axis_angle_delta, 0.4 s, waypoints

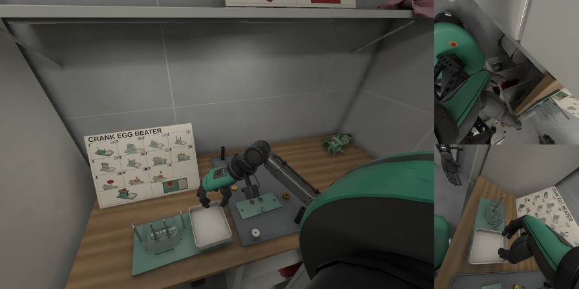R 347 -226 1041, 0 0 -100, 63 78 0, 30, tips 15 24 124, 24 69 125, 6 69 125, -10 40 66, -22 39 60. L 275 231 835, 37 -91 18, -12 15 98, 96, tips 15 12 123, 21 -106 124, 4 -106 125, -13 -107 122, -28 -104 102. Base. Head -34 36. Camera 74 -49 1502, 67 -45 -59, -56 -83 0

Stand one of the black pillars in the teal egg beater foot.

right position: -7.2 -14.6 -2.6; rotation: -0.01 0.03 1.00 17.7; gripper: 3.0; thumb: 0.0 0.0 0.0; middle: 0.0 0.0 0.0; ring: 0.0 0.0 -0.1; little: 0.0 0.0 0.0
left position: 0.0 0.0 0.0
base: 0.0 0.0 0.0
